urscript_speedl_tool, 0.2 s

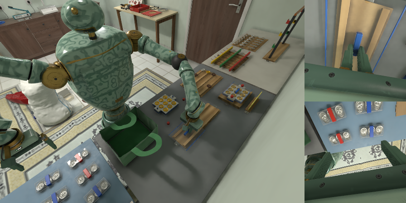R -480 526 220, 0 100 0, -73 0 -69, 110. L 171 715 434, 0 100 0, -68 0 73, 11. Base. Camera 741, -4 73 68, 100 6 0

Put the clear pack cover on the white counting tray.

speedl(in_tool([0.000, 0.000, 0.000, 0.00, 0.00, 0.00]), a=5) # right
rq_move(0) # right
speedl(in_tool([-0.013, 0.053, -0.115, 0.00, 0.00, 0.00]), a=5) # left
rq_move(255) # left
set_base([0.000, 0.000, 0.00])
